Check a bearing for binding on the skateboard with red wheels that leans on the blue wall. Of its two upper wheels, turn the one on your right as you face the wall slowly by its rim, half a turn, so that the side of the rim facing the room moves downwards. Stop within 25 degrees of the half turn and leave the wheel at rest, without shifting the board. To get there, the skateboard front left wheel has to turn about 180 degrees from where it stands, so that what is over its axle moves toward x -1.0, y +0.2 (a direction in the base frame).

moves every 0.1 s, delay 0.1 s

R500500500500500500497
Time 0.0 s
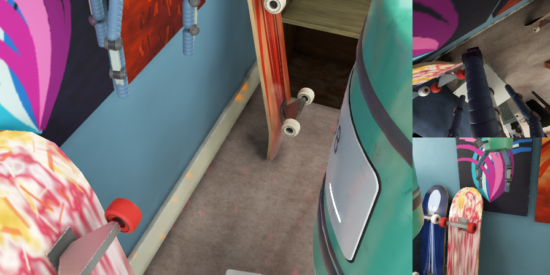C543 R480599385500600500517500599128e501400365

R500501500499502501500
R501502500497506501491
R501504500494510502500
R501507499491514503494
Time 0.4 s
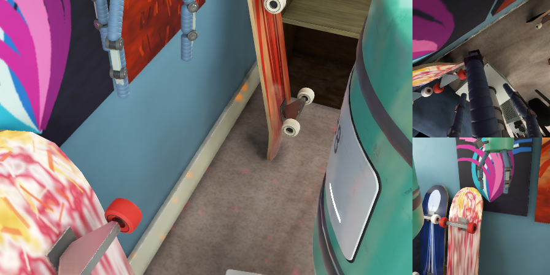C543 R480599385499600497523503597119e501401366

R502510499490517503500
R502512500489517503494
R502513500488517502500
R503512500488517501494
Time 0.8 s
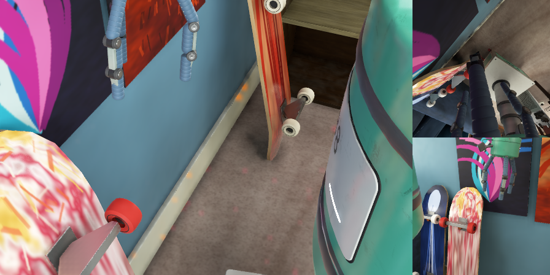C543 R481604385493598483544518588106e507406371

R502513499489517501500
R502513499488517500494
R503513500488516500500
R502513501488516499495
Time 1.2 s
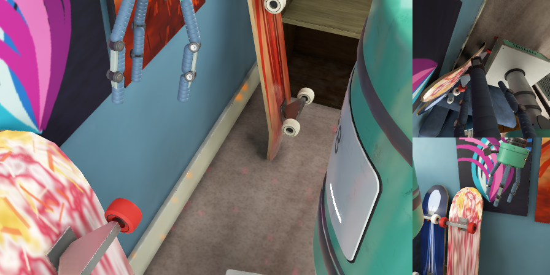C543 R482609385487594469564532570093e509415380

R502512498487516498500
R501513499487516498494
R502513499487515497500
R502512499487515497494
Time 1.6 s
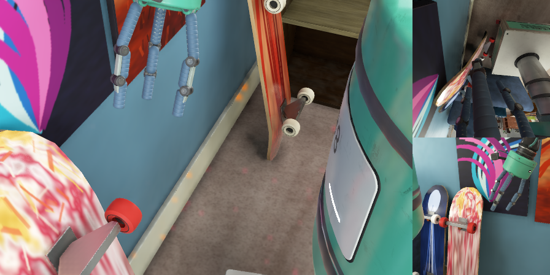C543 R483615384480587454580541544081e511426394

R501513499486514496500
R502513498486514496494
R501513498486514495500
R501512498486514494500
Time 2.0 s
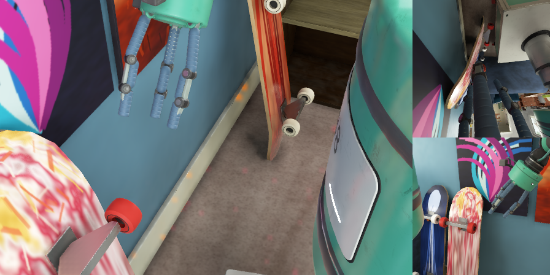C543 R483620384475578442589542518069e513438404

R501513498486513494500
R500513498486512494500
R500513497485512493500
R500512497485512493497
